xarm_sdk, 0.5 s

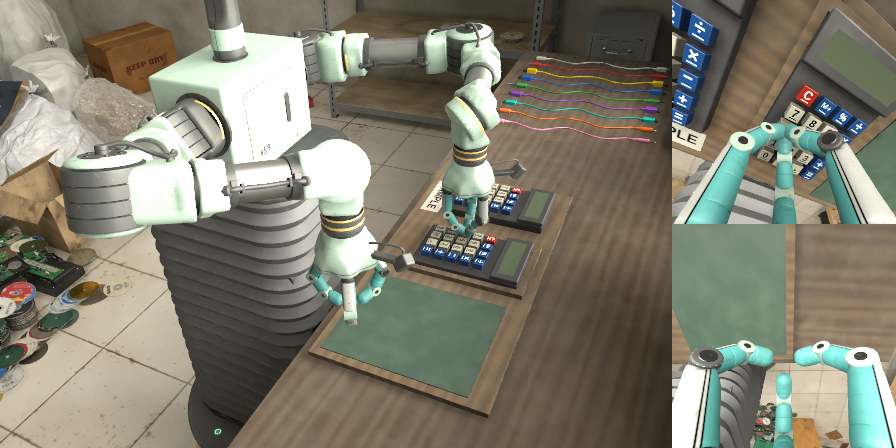R 424 -307 120, 0 0 -100, -51 -86 0, 26, tips 0 -21 132, 19 11 132, -18 10 133. L 489 41 57, 0 0 -100, 88 -48 0, 0, tips 0 7 146, 5 -2 146, -5 -2 147. Base. Camera 769 -891 744, -43 70 -57, 88 48 -8
right.set_servo_cartesian([424.3, -307.3, 120.1, -179.8, -0.1, -30.5])
right.set_gripper_position(158)
right.move_thumb(0.0, -21.4, 132.5)
right.move_index(18.5, 10.7, 132.4)
right.move_middle(-18.0, 10.2, 132.6)
left.set_servo_cartesian([489.2, 40.7, 56.9, -179.9, -0.2, 61.6])
left.set_gripper_position(0)
left.move_thumb(0.0, 7.2, 146.1)
left.move_index(5.5, -2.1, 146.2)
left.move_middle(-5.3, -2.3, 146.5)
base.move(0.0, 0.0, 0.0)

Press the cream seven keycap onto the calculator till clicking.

right.set_servo_cartesian([423.7, -306.7, 120.2, -179.8, -0.1, -30.5])
right.set_gripper_position(160)
right.move_thumb(0.0, -21.5, 132.4)
right.move_index(18.6, 10.8, 132.3)
right.move_middle(-18.1, 10.3, 132.6)
left.set_servo_cartesian([513.5, 40.8, 57.8, -180.0, -0.2, 61.6])
left.set_gripper_position(201)
left.move_thumb(0.0, -17.1, 130.9)
left.move_index(-24.7, 14.0, 121.1)
left.move_middle(24.7, 14.7, 119.5)
base.move(0.2, -0.2, 0.0)
